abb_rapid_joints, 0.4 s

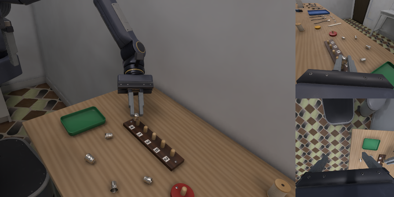R joints -35 42 6 81 -20 72 49, 442 59 242, 0 0 -100, 0 100 0, 110. L joints 49 53 19 80 51 39 52, 605 357 66, 66 -57 -49, -66 -75 -2, 16. Torso joints 509. Camera 917 -24 460, -48 67 -57, 76 64 11
T_ROB_R: MoveAbsJ [-35.3,41.7,5.7,80.7,-20.0,72.2,48.6], vmax, fine, tool0;
T_ROB_R: g_MoveTo 110.0;
T_ROB_L: MoveAbsJ [48.9,53.4,19.4,80.3,50.6,39.2,51.7], vmax, fine, tool0;
T_ROB_L: g_MoveTo 16.1;
Set_torso [509.5];

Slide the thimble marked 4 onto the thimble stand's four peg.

T_ROB_L: MoveAbsJ [57.7,60.2,26.7,77.9,56.0,46.5,42.1], vmax, fine, tool0;
T_ROB_L: g_MoveTo 12.6;
